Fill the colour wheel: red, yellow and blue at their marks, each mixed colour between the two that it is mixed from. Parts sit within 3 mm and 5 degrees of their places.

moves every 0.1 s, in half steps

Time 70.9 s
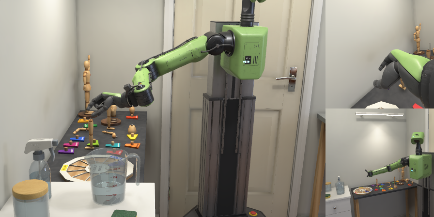C515 R426609644423556471451475584022t515522624i515573625m506544574r490540566e480579709

B500500425
B500500427
B500500432
B500500438
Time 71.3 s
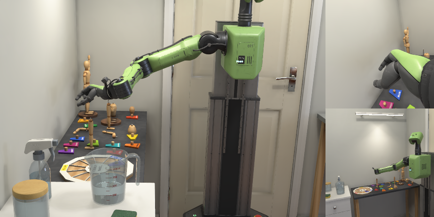C515 R406609685418556489471475592022t515522624i515573625m506544574r490540566e473579735

B500500447
B500500458
B500500471
R502498498 B500500484
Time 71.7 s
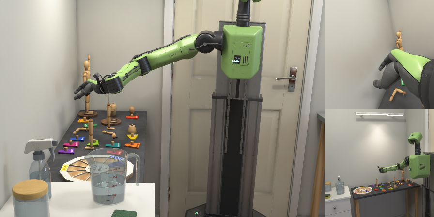C515 R399609711417556500483475595022t515522624i515573625m506544574r490540566e472579752

R503498495
hold
hold
hold
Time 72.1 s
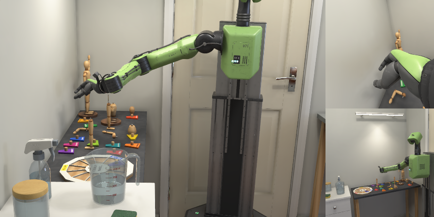C515 R399609712418557500484475596022t515522624i515573625m506544574r490540566e472579753

hold
R503520495500494498500
R505544491497486496500
R508570487497476494500
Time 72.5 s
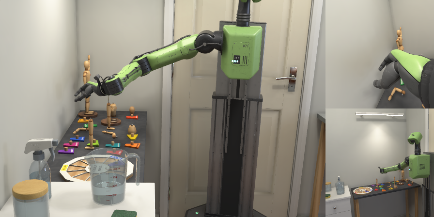C515 R400614710418558496479476595022t515522624i515573625m506544574r490540566e473581754

R510588484495470491500
R514598484490468487500
R516600483490466485500
R516592485490470485500
